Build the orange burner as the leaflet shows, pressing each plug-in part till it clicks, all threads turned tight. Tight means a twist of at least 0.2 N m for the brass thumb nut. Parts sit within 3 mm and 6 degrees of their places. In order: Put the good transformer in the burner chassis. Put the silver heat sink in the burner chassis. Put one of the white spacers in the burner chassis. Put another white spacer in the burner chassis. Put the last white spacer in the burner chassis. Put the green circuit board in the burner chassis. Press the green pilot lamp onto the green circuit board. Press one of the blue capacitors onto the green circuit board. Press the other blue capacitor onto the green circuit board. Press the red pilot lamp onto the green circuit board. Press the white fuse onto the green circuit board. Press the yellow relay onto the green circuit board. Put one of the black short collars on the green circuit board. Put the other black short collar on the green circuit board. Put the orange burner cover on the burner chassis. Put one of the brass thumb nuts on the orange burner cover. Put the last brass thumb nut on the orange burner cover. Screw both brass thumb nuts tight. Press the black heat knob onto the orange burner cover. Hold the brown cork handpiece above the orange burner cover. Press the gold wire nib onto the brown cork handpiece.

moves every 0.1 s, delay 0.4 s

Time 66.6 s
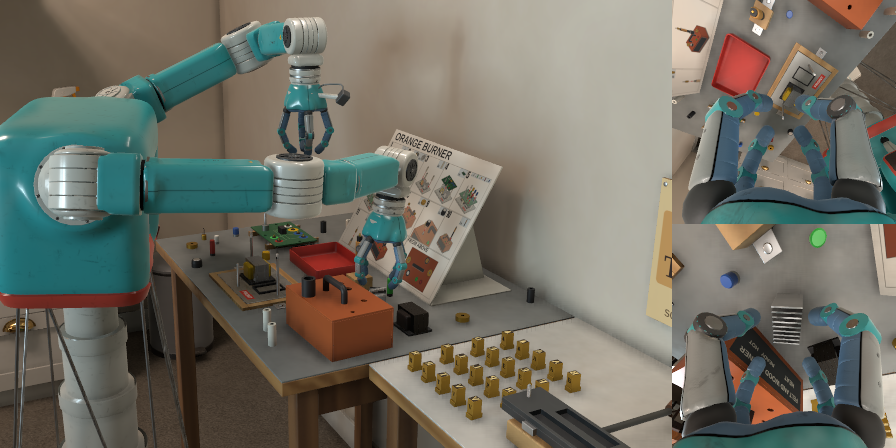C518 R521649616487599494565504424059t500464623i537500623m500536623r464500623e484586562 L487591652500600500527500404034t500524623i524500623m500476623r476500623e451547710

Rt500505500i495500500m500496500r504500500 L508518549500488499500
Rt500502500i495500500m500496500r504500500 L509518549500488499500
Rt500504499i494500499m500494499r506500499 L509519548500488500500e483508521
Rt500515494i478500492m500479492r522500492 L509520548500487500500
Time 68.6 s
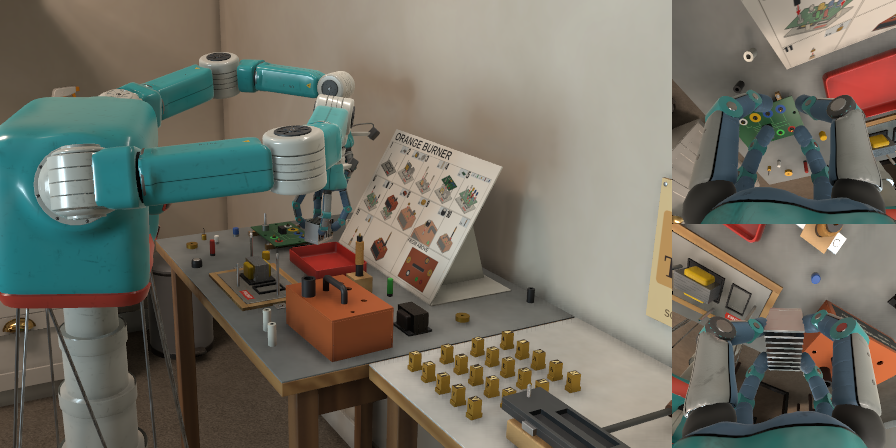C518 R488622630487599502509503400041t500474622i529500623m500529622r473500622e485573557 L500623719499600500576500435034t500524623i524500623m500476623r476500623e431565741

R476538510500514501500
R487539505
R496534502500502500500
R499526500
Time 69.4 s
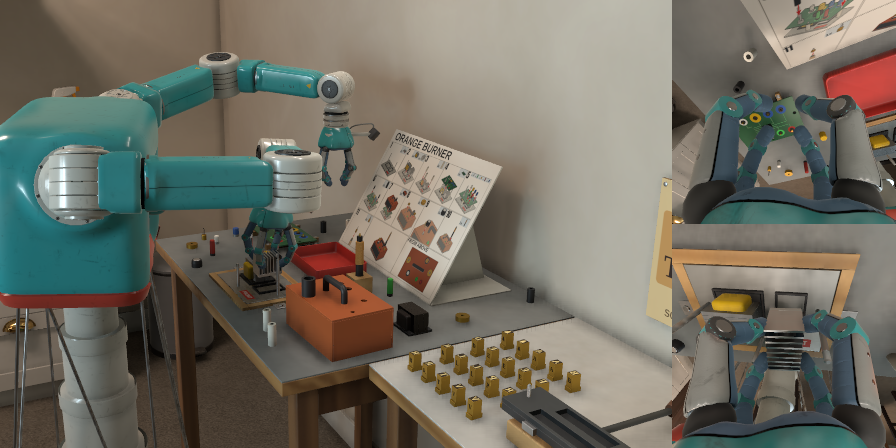C518 R467647639489599507469503405041t500474622i529500623m500529622r473500622e483585564 L499623719499600500576500435034t500524623i524500623m500476623r476500623e431565741

Rt500524488i463501477m501464478r533501481
R499499499i463501477m501464478r533501481
R499500500497501498500i463501477m501464478r533501481
R500500500494502497500i463501477m501464478r533501481
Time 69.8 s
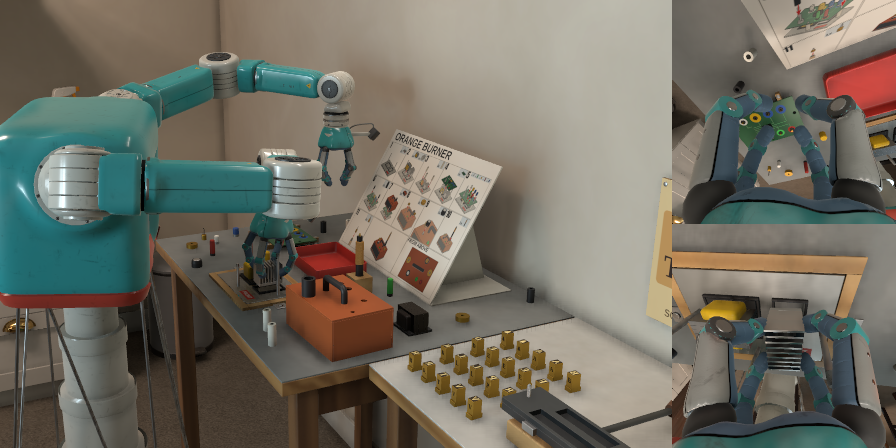C518 R467649639489599507469504405041t500474622i529500623m500529622r473500622e483586564 L499623719499600500576500435034t500524623i524500623m500476623r476500623e431565741

R500501501i463501477m501464478r533501481
R500503500499501500500i463501477m501464478r533501481
R499504499i463501477m501464478r533501481
R499503500i463501477m502464478r533501481
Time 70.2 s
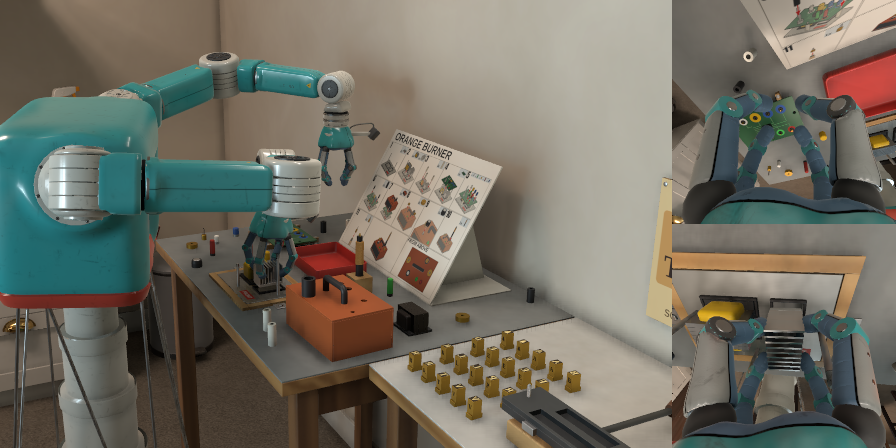C518 R467649639492600503468500405041t500474622i529500623m500529622r473500622e483585566 L499623719500600500576500435034t500524623i524500623m500476623r476500623e431565741

R499502500i463501476m502464477r533501481
R499502500i463501476m502464477r533501481
R499502500i463501477m502464478r533501482
R499501500i463501477m502464477r533501481
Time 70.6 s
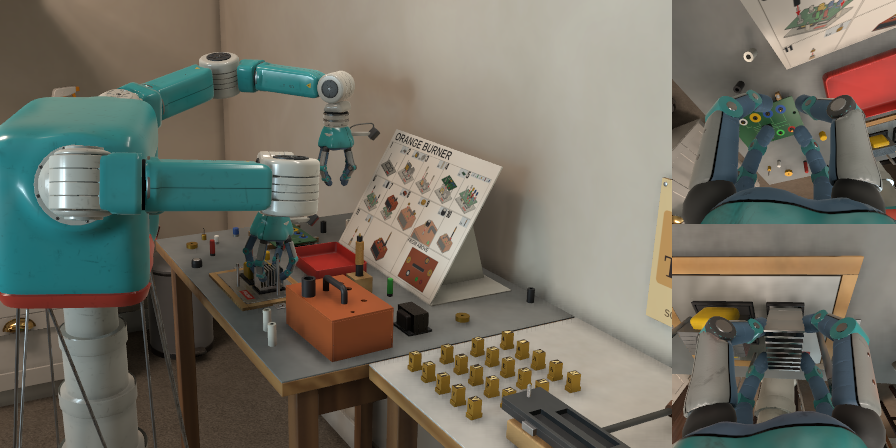C518 R467651639491600502467499406041t500474622i529500623m500529622r473500622e482586567 L500623719499600500576500435034t500524623i524500623m500476623r476500623e431565741

Ri463501477m502464477r533501481
Ri463501477m502464477r533501481
Ri463501477m502464478r533501482
Ri463501477m502464478r533501482
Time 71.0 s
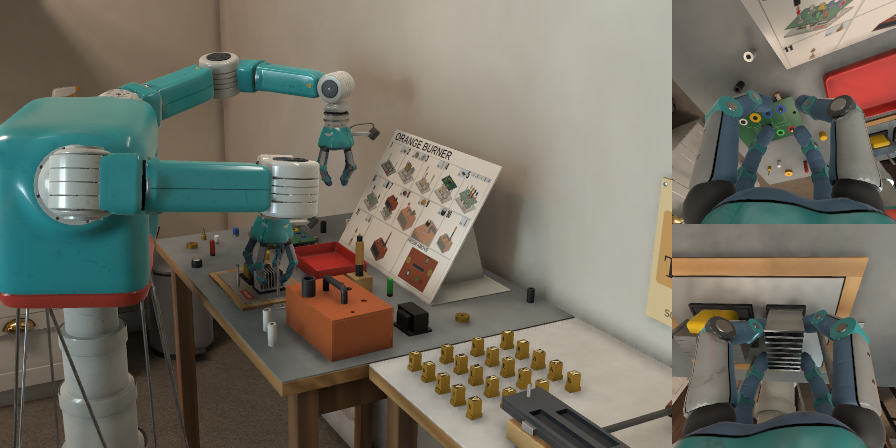C518 R467653639491600502467499406041t500474622i529500623m500529622r473500622e482587567 L499623719499600500576500435034t500524623i524500623m500476623r476500623e431565741

Ri463501477m502464478r533501482
Ri463501477m502464478r533501482
Ri463501477m502464478r533501482
R499500500i463501477m502464478r533501482
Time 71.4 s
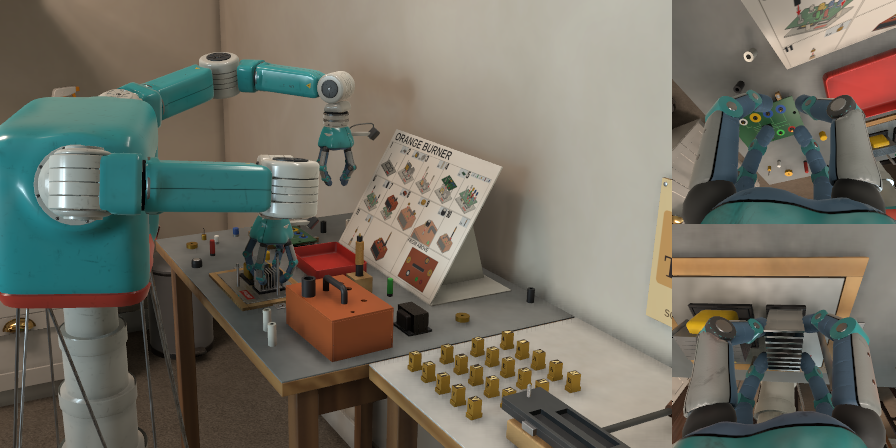C518 R467653639491600502467499406041t500474622i529500623m500529622r473500622e482587567 L499623719499600500576500435034t500524623i524500623m500476623r476500623e431565741

Ri463501477m502464478r533501482
Ri463501477m502464478r533501482
Ri463501477m502463478r533501482
Ri463501477m502463478r533501482
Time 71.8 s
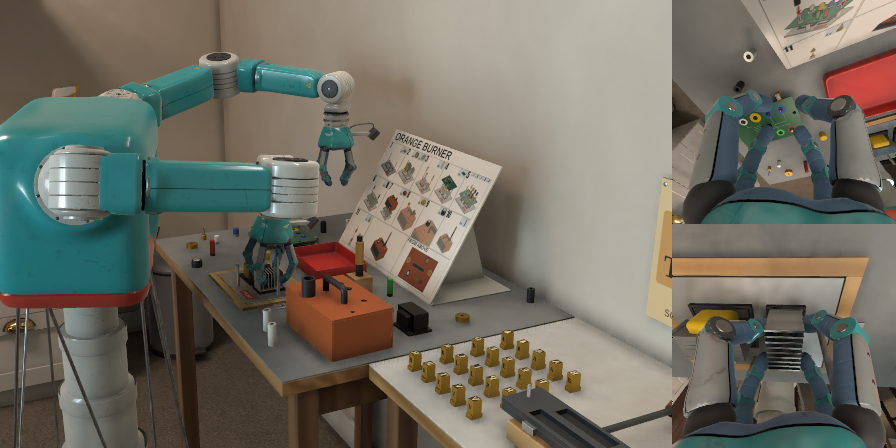C518 R467653639491600502467499406041t500474622i529500623m500529622r473500622e482587567 L499623719499600500576500435034t500524623i524500623m500476623r476500623e431565741

Rt500512495i479501491m501479491r518501493
R499499500t500499500i499500500m500499500r501500500
Rt500499500i501500500m500501500r499500500
Rt500498500i503500500m500503500r498500500
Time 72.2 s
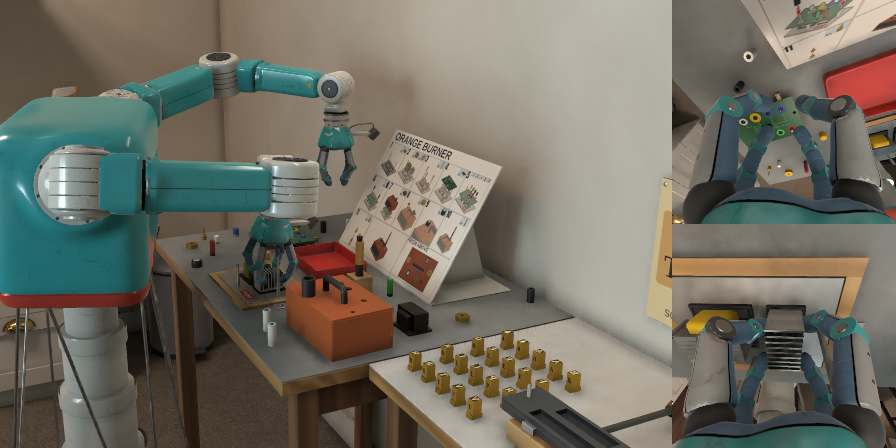C518 R467653639491600502467499406041t500474622i529500623m500528622r473500622e482587567 L499623719500600500576500435034t500524623i524500623m500476623r476500623e431565741

R499493499t500497500i503500500m500503500r497500500
R499483499t500494500i505500500m500505500r494500500
R500470497t500493501i505500500m500506500r493500501
R499458493500500499500m500504500
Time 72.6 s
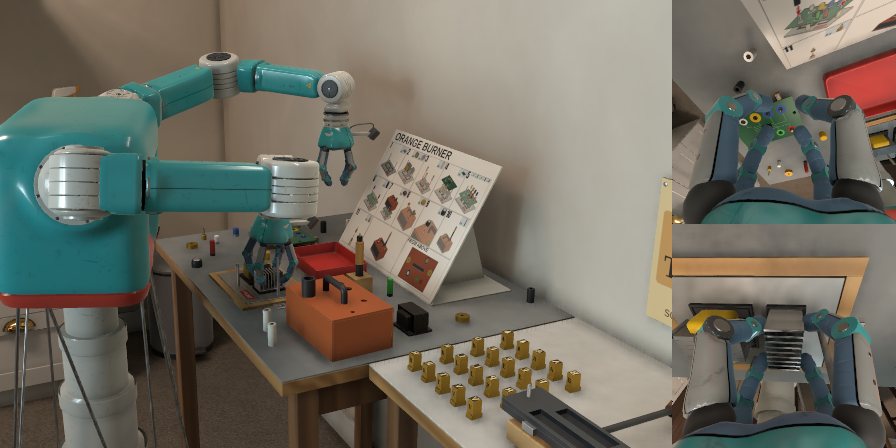C518 R467652639491600502467499406046t500471622i531500623m500531623r471500622e482587567 L499623719499600500576500435034t500524623i524500623m500476623r476500623e431565741

R499454485i502500500r497500501
R500458475499501499500r499500500
R501470465499502498500
R501485457499502497500
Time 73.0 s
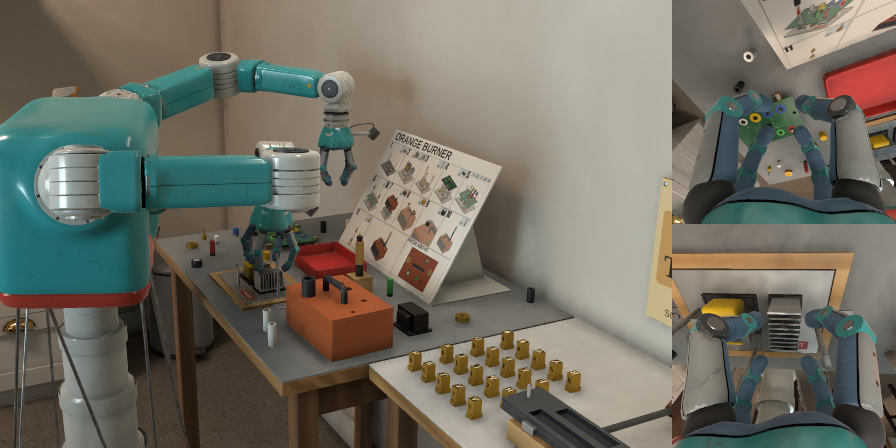C518 R467638636492600502467500406059t500464623i537500623m500537623r464500623e483580565 L500623719499600500576500435034t500524623i524500623m500476623r476500623e431565741

R501500453499502498500
R501511453499502498500
R501519455499502498500
R501524458499502498500
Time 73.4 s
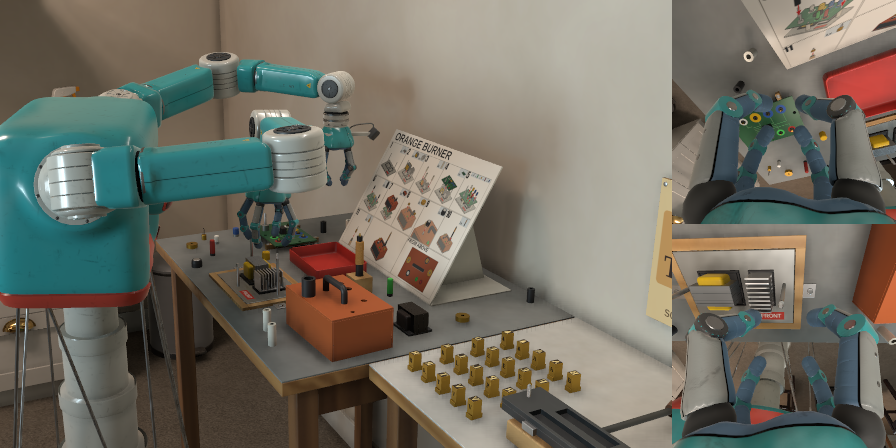C518 R468628623495600501465500406060t500463623i537500623m500537623r463500623e486572551 L499623719499600500576500435034t500524623i524500623m500476623r476500623e431565741

R501526463499502498500
R500525470
R500521480500501499500
R500516490
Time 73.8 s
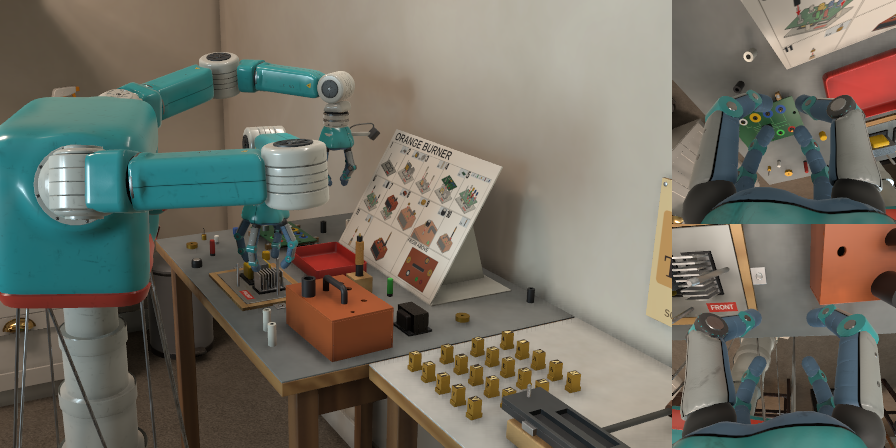C518 R469636603498600501462500408060t500463623i537500623m500537623r463500623e486575532 L499623719499600500576500435034t500524623i524500623m500476623r476500623e431565741

R499510496
hold
R499500500
hold
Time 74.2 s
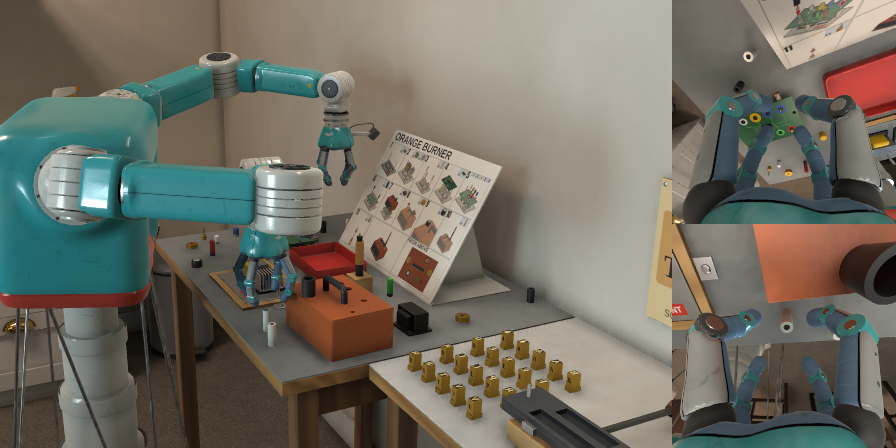C518 R469646593500600500460500408060t500463623i537500623m500537623r463500623e485581523 L499623719499600500576500435034t500524623i524500623m500476623r476500623e431565741

hold
Rt500505500i495500500m500495500r505500500 L502497506497494499500
R500499501 L505496512494487499500
R501505501t500505500i495500500 L509501520491479498500
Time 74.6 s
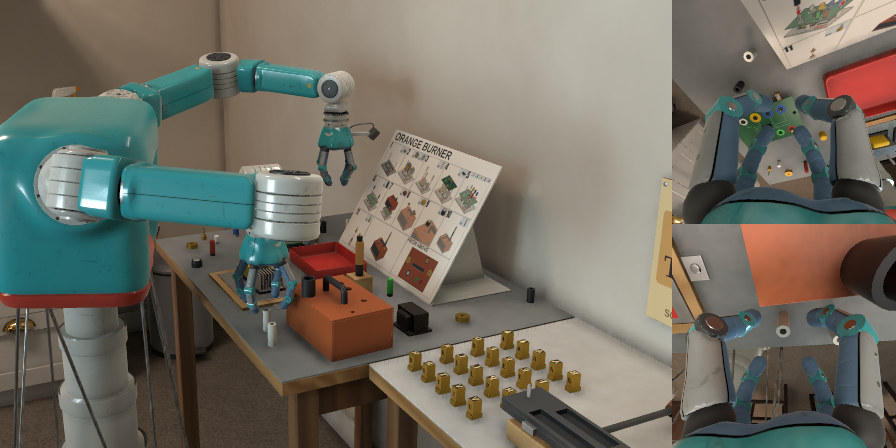C518 R469647593500600500460500408060t500463623i537500623m500537623r463500623e484582523 L499623719500600500576500435034t500524623i524500623m500476623r476500623e431565741

R501511501t500505500i495500500m500496500r505500500 L512510525489473496500
R501511501t500505500i495500500m500496500r505500500 L511525525489472495500
R500507501t500505500i495500500m500496500r505500500 L510536522490476495500
R499503500t500505500i495500500m500496500r505500500 L506539515494484497500
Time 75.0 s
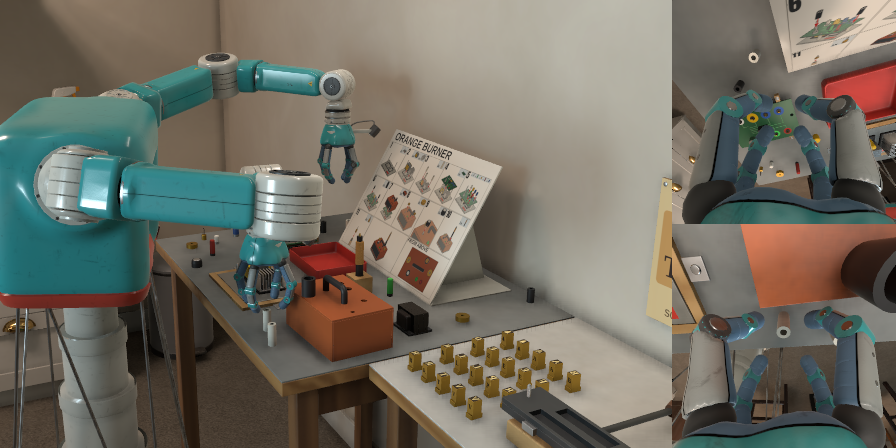C518 R470649593500600500460500408051t500468623i532500623m500532623r468500623e485582523 L503624725503599490589492456034t500524623i524500623m500476623r476500623e430566742

Rt500505500i495500500m500496500r505500500 L503535506497492498500
R499499499t500505500i495500500m500496500r505500500 L501526501
Rt500505500i495500500m500496500r505500500 L499517500e503505499
Rt500505500i495500500m500496500r505500500 L499508500
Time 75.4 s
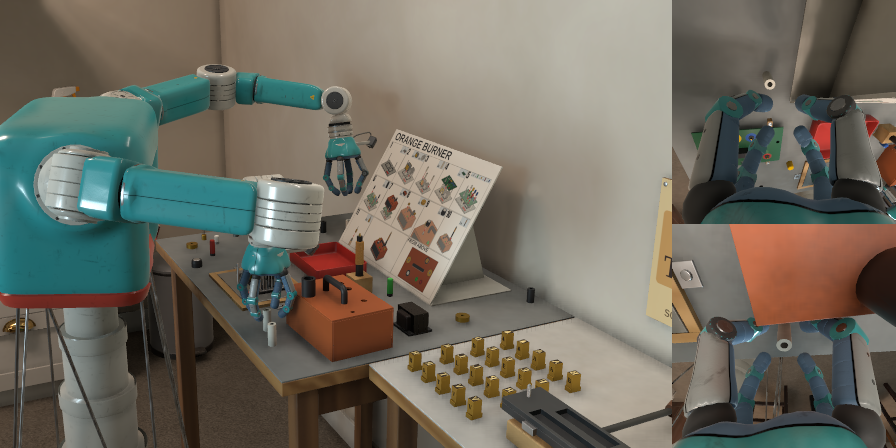C518 R470652594500600500460500408042t500474623i527500623m500529623r473500623e484585524 L506637733513597481598484485034t500524623i524500623m500476623r476500623e428574745

Rt500505500i495500500m500496500r505500500
Rt500505500i495500500m500496500r505500500
Rt500505500i495500500m500496500r505500500
Rt500505500i495500500m500496500r505500500
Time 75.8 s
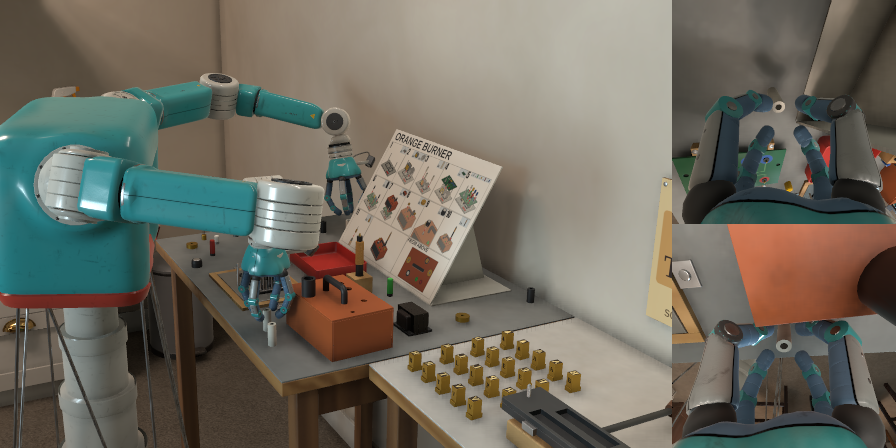C518 R470652593500600500460500408031t500480623i522500623m500524623r478500623e484585523 L507646733515597480598483488034t500524623i524500623m500476623r476500623e429578744

Rt500505500i495500500m500496500r505500500
Rt500505500i495500500m500496500r505500500
Rt500505500i494500500m500496500r505500500
Rt500505500i494500500m500495500r505500500
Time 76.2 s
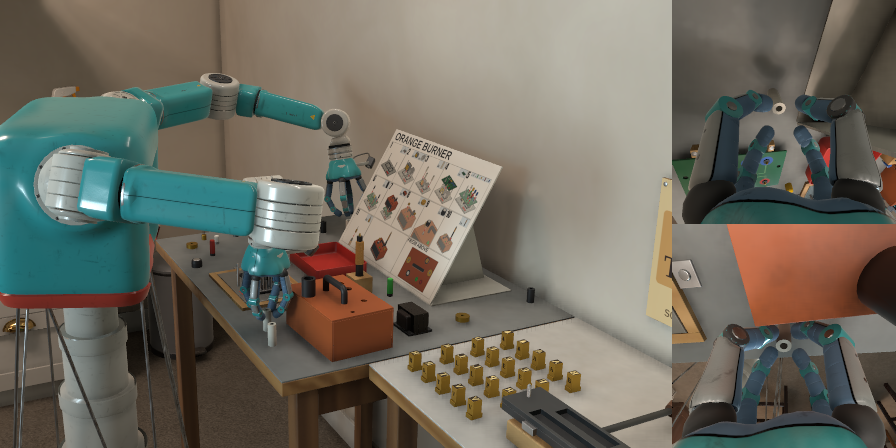C518 R470652593500600500460500408021t500486623i517500623m500520623r483500623e484585523 L507646733515597480598483487034t500524623i524500623m500476623r476500623e429578744

R499497500t500505500i496500500m500495500
R499488503t500501500i497500499m500499500r503500499
R500478508500499500500t500508495i486500492m500488494r514500492
R500469519t500515489i476500483m500478486r524500484
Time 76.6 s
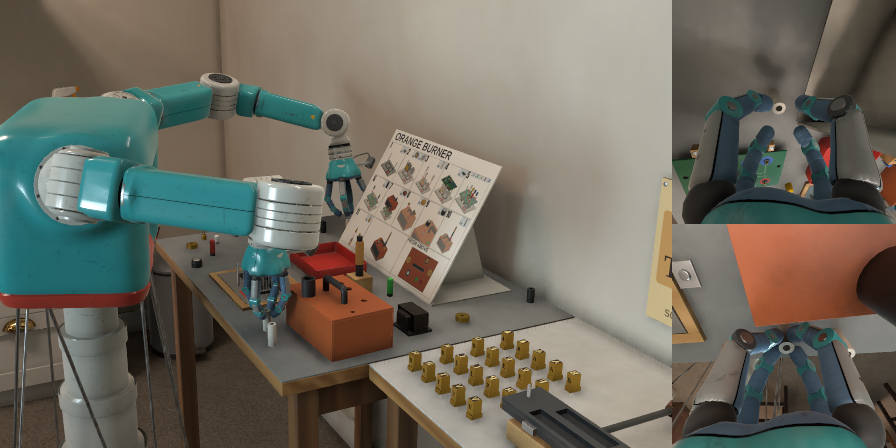C518 R470652594500600500460500408012t500491624i512500624m500516623r487500624e484585523 L507646733515597480598483487034t500524623i524500623m500476623r476500623e429578744

R501463529500498500500t500520485i470500477m500472480r529500478
R502464537499497500500t500518487i472500479r528500479
R502468542500497500500t500516489r527500480
R501472544500497500500t500513491i475500481r525500482
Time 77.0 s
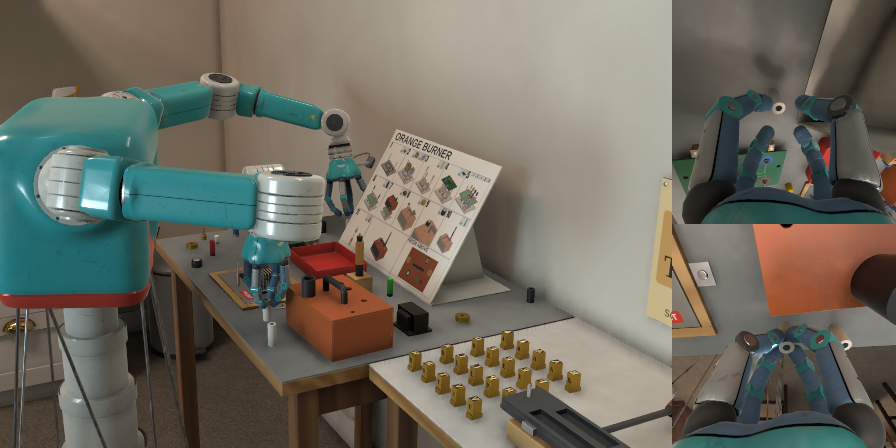C518 R470644598500600501461500408009t500493623i511500624m500515623r489500623e485580527 L507646733515597481598483487034t500524623i524500623m500476623r476500623e429578744

R502475544500497499500t500512492r525501482
R502481541
R501488535501498500500i475501482r525501482
R500498522i475502481m500469479r525502482
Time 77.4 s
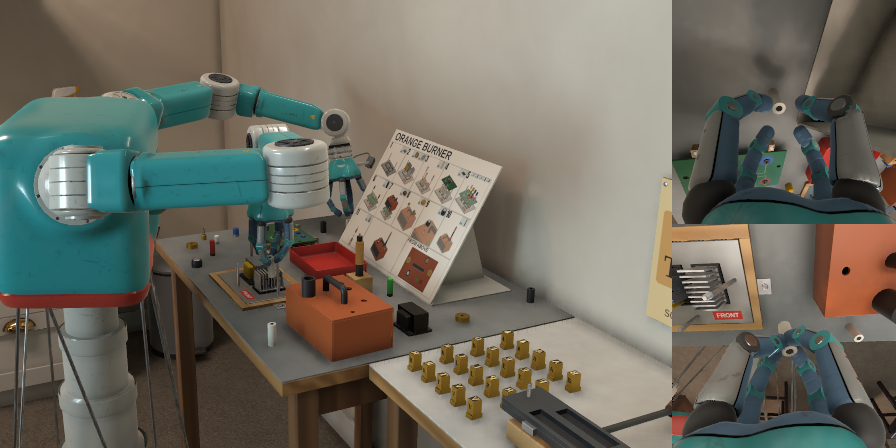C518 R471629618500600500466500406008t500496620i508500622m500517624r491500622e486573545 L507646733515597481598483487034t500524623i524500623m500476623r476500623e429578744

R500505510i475502482r524502482
R499505503i475502482r524502482
Ri475502482r524502482
Ri475503481r524503482
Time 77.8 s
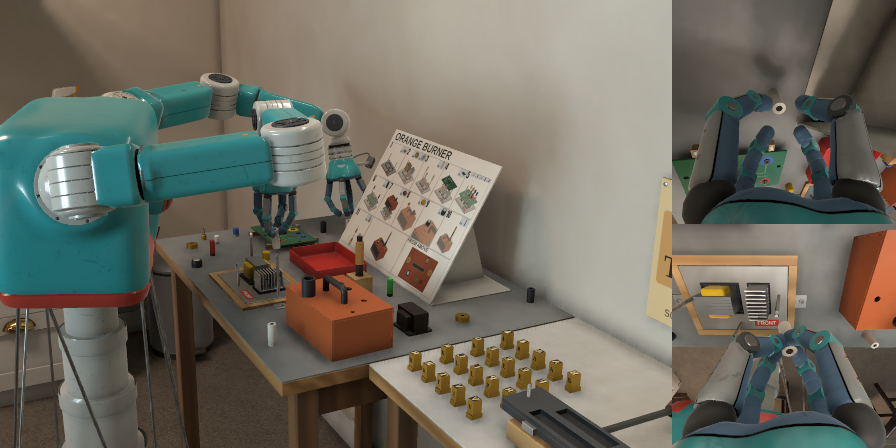C518 R472625631500600500468500405008t500496621i508500622m500517624r491500622e484571559 L507646733515597480598483487034t500524623i524500623m500476623r476500623e429578744

Rt500512492i475503482m500469478r524503482
R500499500498500500500i475503482r524503482 L499500500t500496500i497500500m500503500r503500500
R502500504490500503500i475504482r524504482 L499507500t500495500i496500500m500504500r504500500
R502501507483500507500i475504482r524504483 L499513500t500495500i496500500m500504500r504500500
R500502506487500505500i475504482r524504483 L499513501t500495500i496500500m500504500r504500500
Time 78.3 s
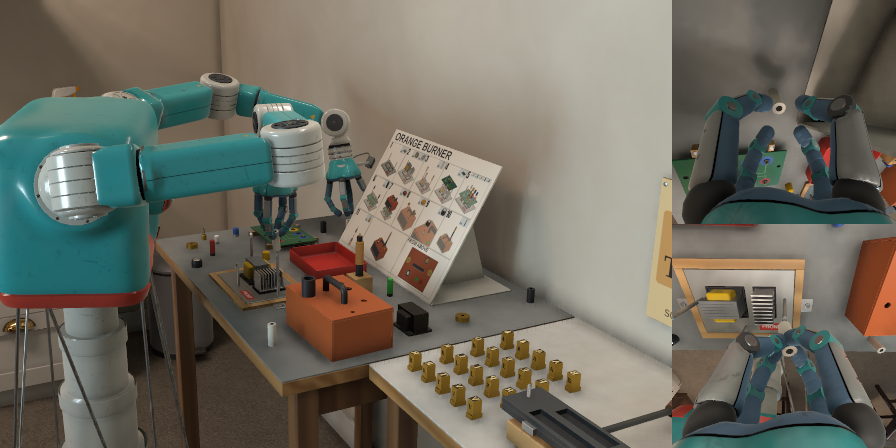C518 R472627631500600500468500405008t500496621i508500622m500517624r491500622e484571560 L507646733515597480598483487034t500524623i524500623m500476623r476500623e429578744

R499503502t500511493i475504482m500468477r524504482 L499509500t500495500i496500500m500504500r504500500
R499503499i475505482r524505482 L499503499t500495500i496500500m500504500r504500500
R499503499i475505482r524505482 Lt500495500i495500500m500505500r505500500
R499503500i475505482r524505483 Lt500495500i495500500m500505500r505500500
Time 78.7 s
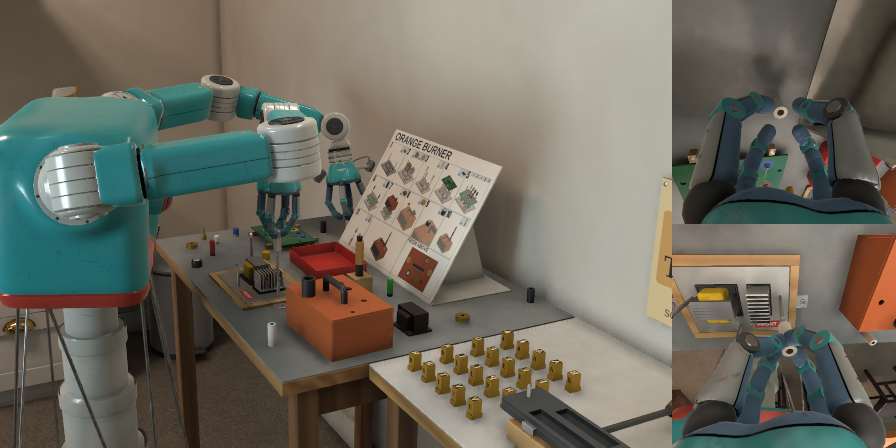C518 R473628633494599484469483407008t500496621i508500622m500517624r491500622e481571570 L507650734514597480598483487026t500519623i520500623m500480623r480500623e429580744

R499503500i475505482m500468476r524505482 Lt500495500i495500500m500505500r505500500
R499503499t500510493i475505482r524505482 Lt500495500i495500500m500505500r505500500
R499502500i475505482r524505482 Lt500500499i495500500m500500499r505500500
Ri475505482r524505483 Lt500497499i498500499m500503499r502500499
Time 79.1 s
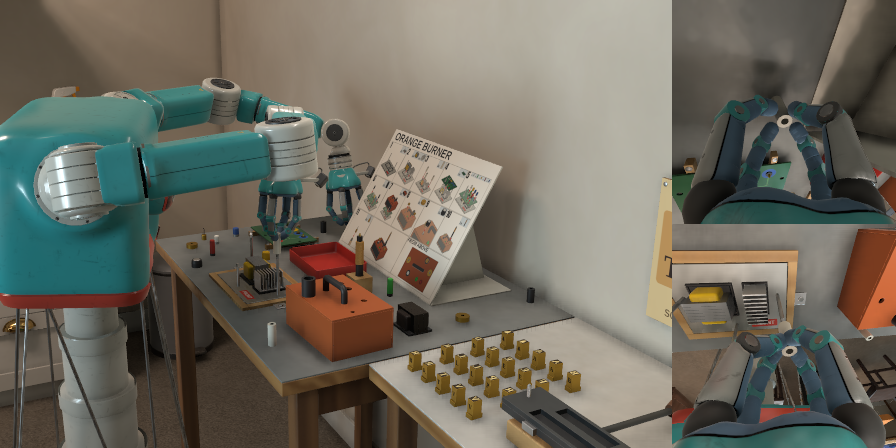C518 R473629633494598483469482407008t500496621i508500622m500517623r491500622e481572570 L507652734515597480598483487015t500513623i516500623m500484623r484500623e429581744

R499499500t500510494i475506482r524506483 Lt500490494i488500493m500514492r513500493
Ri475506482r524506483 Lt500482490i478500485m500524485r522500485
Rt500509494i475506482m500467475r524506482 Lt500479486i473500480m500530479r528500479
Ri475506482r524506482 Lt500481487r527500480
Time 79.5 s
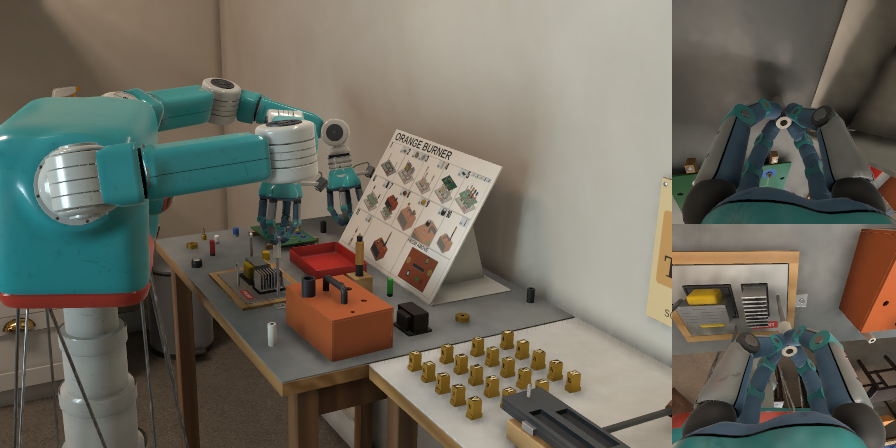C518 R473631633494598483469482407008t500496621i508500622m500517623r491500622e481573570 L507652734515597480598483487013t500511624i512500624m500485624r487500624e429581744

Ri475506482r524506483 Lt500482488i475500482m500530479r526500482
R499500500i475506482r524506483 Lt500483489m500529480r525500482
R499507500t500509495i476506482r524506483
R499515500i476507482r524507483
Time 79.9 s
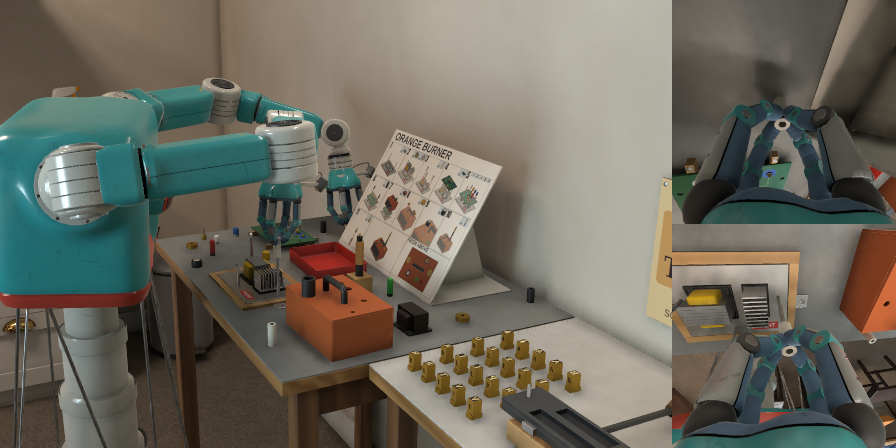C518 R473631633494598483469482407008t500496621i508500622m500517623r491500622e481573570 L507652734514597481598483487008t500507622i510500622m500486623r490500622e429581744

R499521499t500508495i476507482r524507483
R499525499i476507483r524507483
R499526500i476507482m500467474r524507483
R499525500i476507482r524507483 Lt500484489i475499482m500530479r525499482
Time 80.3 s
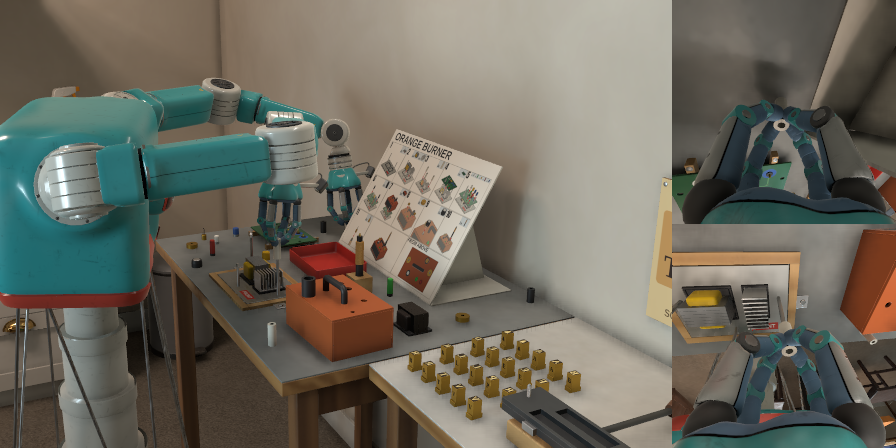C518 R473633633494598483469482407008t500496621i508500622m500517623r491500622e481575570 L507652734515597480598483487008t500507622i510500622m500486623r490500622e429581744

R499520500t500508495i476507482r524507483 Li475499482r525499482
R499515500i476507482r524507483 Li475498482r525498482
R499508500500500500500i476508482r524508483 Li475498482r525498482
R499505500i476508482r523508483 Li475498482r525498482
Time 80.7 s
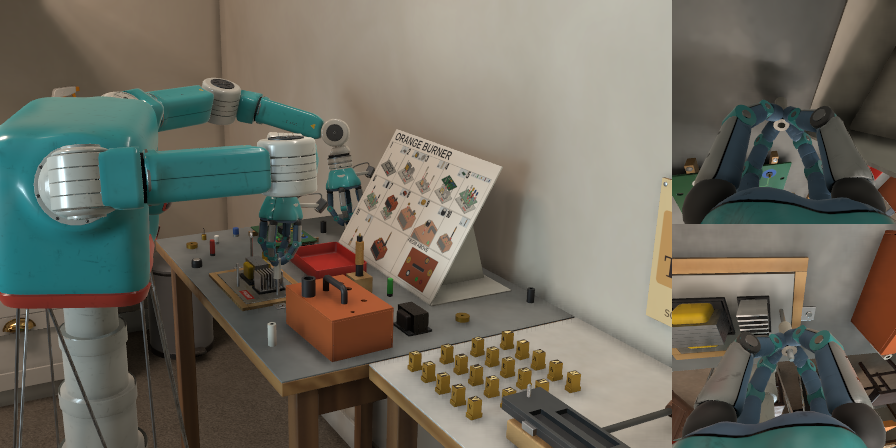C518 R472645633494598483469482407008t500496621i508500622m500517623r491500622e481582571 L507652733514597480598483487008t500507622i510500622m500486623r490500622e429581744

Ri476508482r523508483 Li475498482r525498483
Rt500507496i475508482r523508483 Li475498482r525498483
Ri476508482r523508483 Li475498482r525498483
Ri476508482r523508483 Li475497482r525497482
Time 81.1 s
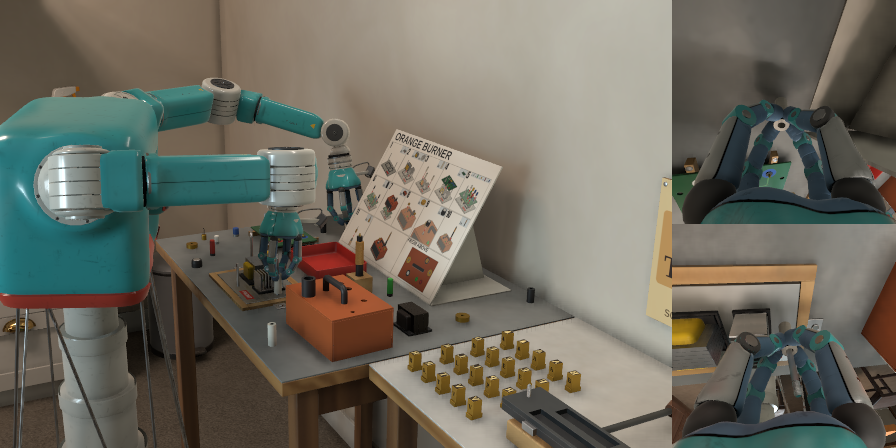C518 R472650633494598483469482407008t500496621i509500622m500517623r492500622e481584571 L506652733515597481598483487008t500507622i510500622m500486623r490500622e429581744

Rt500505497i480503487m500473482r518503488 L500497500i475497482r525497482
R499502500t500502499i493503497m500490496r506503497 L499487499i475497482r525497482
R499500500t500499500i501500500m500501500r499500500 L497475497i475497482r525497482
Rt500498500i502500500m500502500r498500500 L491465489501501500500i475497482r525497482
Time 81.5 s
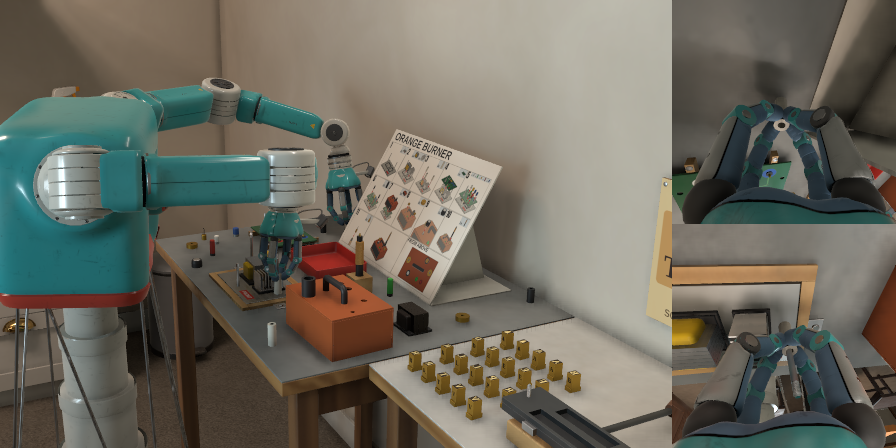C518 R473650633493598483469482407008t500496621i509500622m500517623r492500622e481584571 L506652733515597481598483487008t500507622i510500622m500486623r490500622e429581744

R499498500t500497500i503500500m500503500r496500500 L483459480501503501500i475497482r525497482
R499489499t500496500i504500500m500503500r495500501 L476462470501504501500i475497482m500531478r525497482
R499476498t500485501i513500500m500511499r485500501 L471470464502504502500i475496482r525496482
R499461491t500485501m500509499r486500501 L468477461502504502500t500484490i475496482r525496483
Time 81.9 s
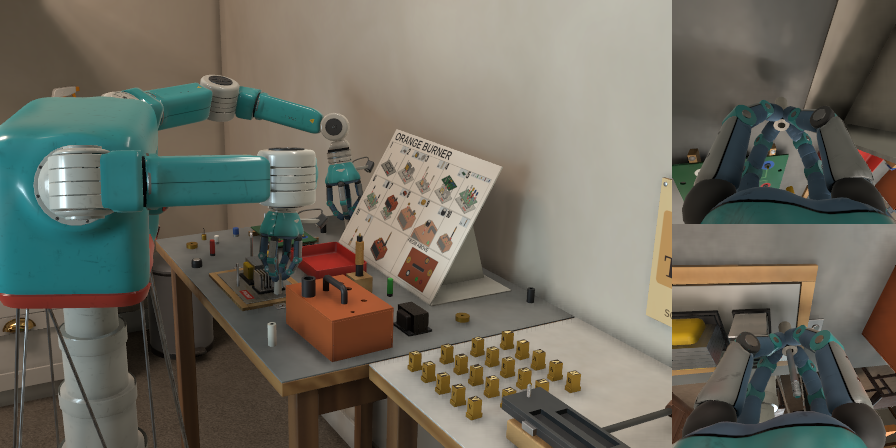C518 R473650633493598483469482407011t500494622i510500623m500519624r491500622e481584571 L506645732515597481598483487008t500507622i510500622m500486623r490500622e427576745

R499453482502501499500m500505499r490500500 L467481459502504501500i475496482r525496482
R499459469503503499500t500494501m500499500r495500501 L467485458502505501500i475496482r525496482
R499471457504504499500m500495501 L466488457502505502500i475496482r525496483
R500486449504505498500m500496500 L466491457502505502500i475496482r525496483
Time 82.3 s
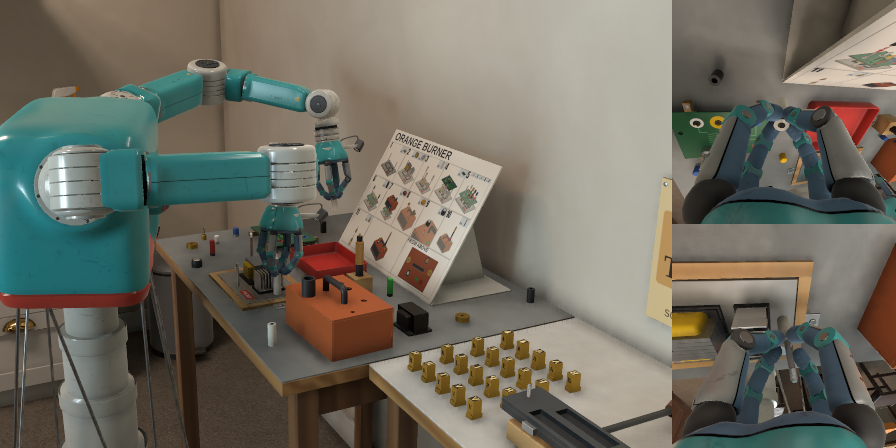C518 R472640631494598483469482407031t500483622i519500623m500527623r481500622e482578569 L494630716511598483597485481008t500507622i510500622m500486623r490500622e420567748

R500498446504505498500m500497500 L466492457502505502500t500485490i475496482r525496483e504490496
R499508446504504498500 L466494457502505502500i475496482r525496482
R499514447504504498500 L466496457502505501500i475496482r525496482
R499520450504505498500 L466498457502505501500i475496482m500531477r525496482
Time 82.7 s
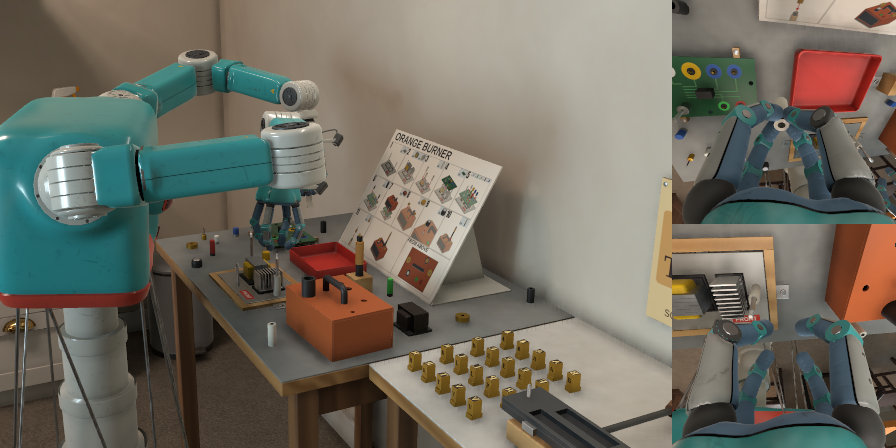C518 R473628617495599488464487407036t500477623i524500623m500526623r476500623e486571548 L481625700509599485596488474008t500507622i510500622m500486623r490500622e417563748

R499523453504505498500 L467499458502505502500i475496482r525496482
R500525460503503498500 L470501463502504502500i475496482r525495482
R500524470502502499500 L475504470502503501500i475495482r525495482
R499520483 L484507481i475495482r525495482
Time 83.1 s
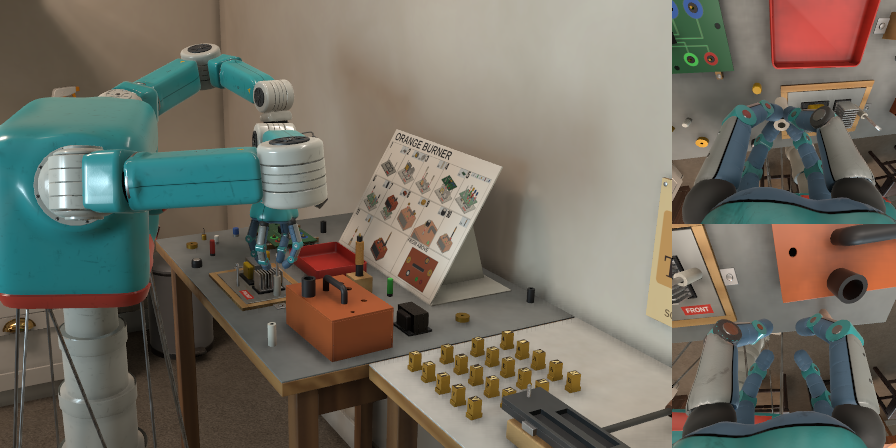C518 R473633594497600495458495410034t500477623i524500623m500524623r476500623e484574522 L467623681506599488594490467008t500507622i510500622m500486623r490500622e423560745

R499515494500501499500 L492509491500501500500t500485491i475495482r525495483
R500508499 L497506497i475495482r525495483
R500501500500500500500 Li475495482r525495483
Li475495483r525495483
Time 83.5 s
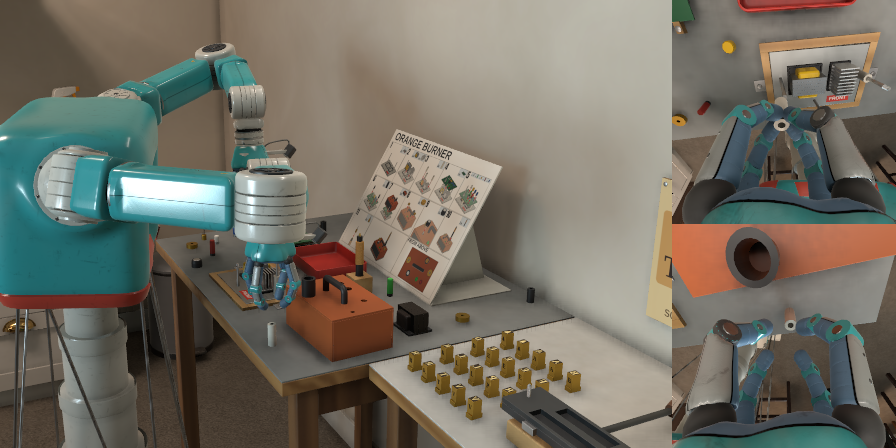C518 R473644578499600500453500412034t500477623i524500623m500524623r476500623e478580506 L455625665504600491592493461008t500507622i510500622m500486623r490500622e433560738

Lt500486491i475495483r525495483
R499499501 Li475495483r525495483
Li475495482r525495483
L500499500i475495482r525495483
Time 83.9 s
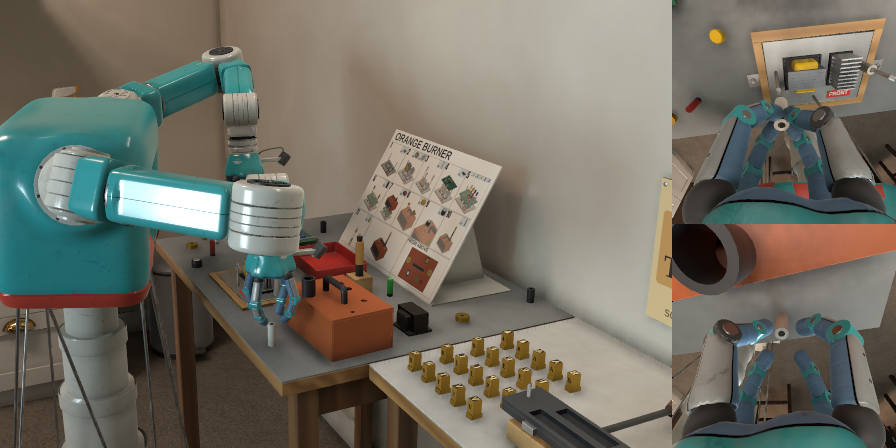C518 R473647577500600500453500412034t500477623i524500623m500524623r476500623e478581506 L454627664504600491592493461008t500508622i510500622m500486623r490500622e434561738

Li475495482r525495482
L500499500i475495482r525495482
Li475495482m500532476r525495482
Li475495482r525494482
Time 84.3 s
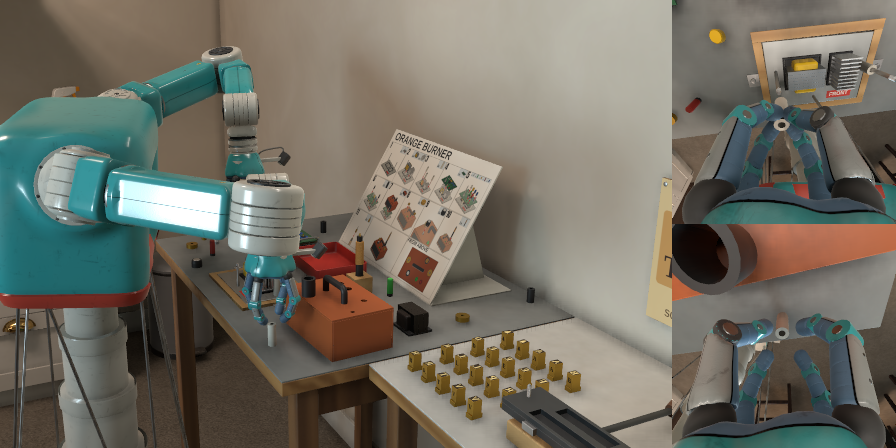C518 R473647577500600500453500412034t500477623i524500623m500524623r476500623e478581506 L454627664504600491592493461008t500508622i510500622m500486623r490500622e434561738

Li475494482r525494482
R499502500t500505500i496500500m500495500r505500500 L501499500501500502500i475494482r525494482
R500508501 L506500501504500505500i475494482r525494482
R500512501t500506500m500495500r506500500 L507501501505500505500i475494482r525494483e510496491
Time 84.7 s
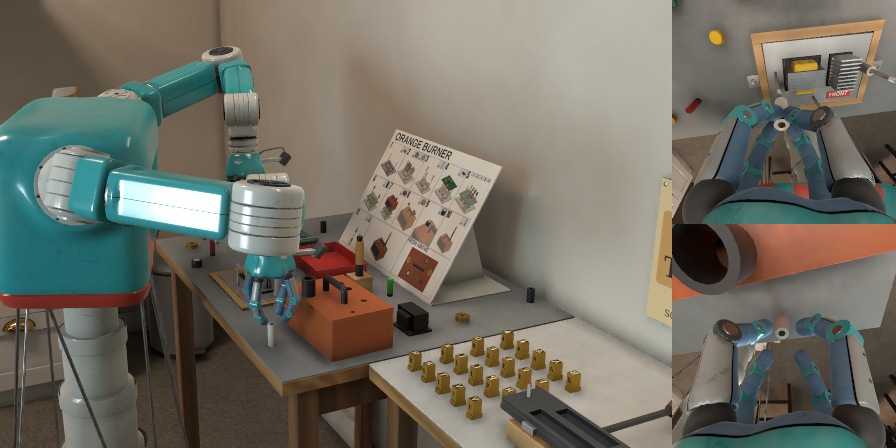C518 R473647577500600500453500412034t500477623i524500623m500524623r476500623e478581506 L454627664504600491592493461008t500508622i510500622m500486623r490500622e434561738

R499510500t500506500i496500501m500495500r506500500 L503500500503500503500i475494482r525494483e506497494
R499505500t500505500i496500501m500495500r506500500 L499500500t500487492i475494482r525494483
Rt500506500i495500500m500495500r506500500 L499502500i475494482r525494483
Rt500506500i494500500m500495500r506500500 L500503500i475494482r525494483
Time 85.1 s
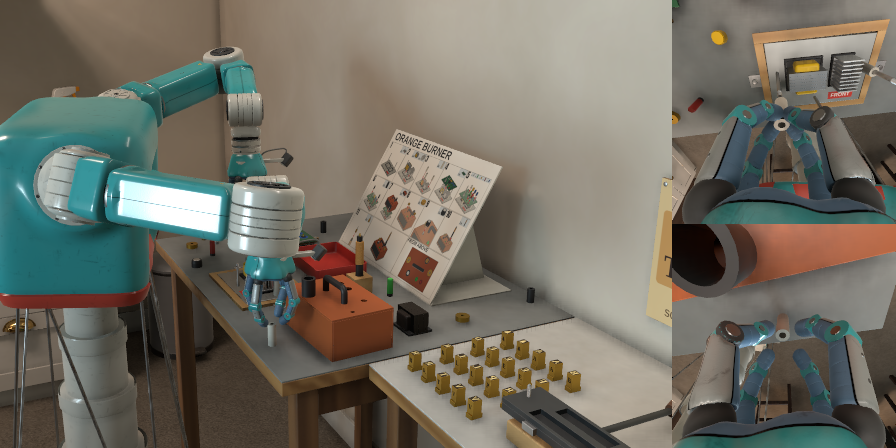C518 R473650578500600500453500412026t500481623i521500623m500520623r479500623e479583507 L456627665499600494592499461008t500508622i510500622m500486623r490500622e437561735

Rt500506500i494500500m500495500r506500500 L500503500i475494482r525494483
R499499500t500506500i494500500m500495500r506500500 L499502500i475494482r525494483
Rt500500499i494500499m500499499r502500499 L499502500i475494482r525494483
L499502500i475494482r525494483
